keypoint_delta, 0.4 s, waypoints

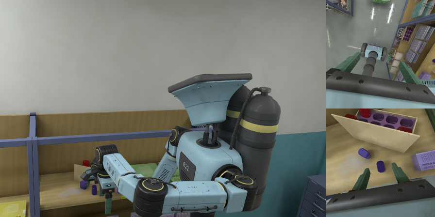R -284 903 1449, -18 85 49, 94 0 35, 62. L -164 729 1041, 0 100 0, -37 0 93, 110. Camera 2014, 3 30 95, 100 -9 0

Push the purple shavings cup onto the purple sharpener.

R500507504500501496499501498 L500500500
